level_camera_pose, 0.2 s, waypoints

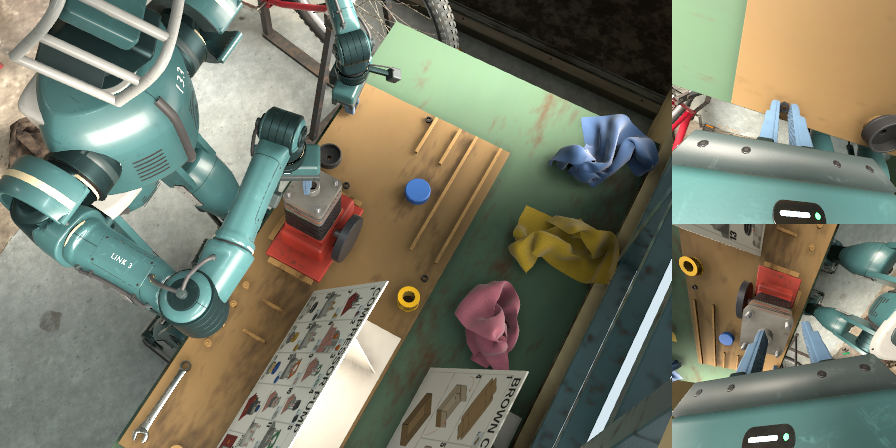R -92 1436 707, 0 100 2, -100 0 0, 48. L 22 1669 1016, 1 100 1, -37 1 -93, 14. Base. Camera 1696, -1 91 40, 100 1 0
R477859427500600502400500500048 L505917504501600501463501407014 B500500500

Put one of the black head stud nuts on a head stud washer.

R485857422500600501400500500058 L506917504501600500464500407000
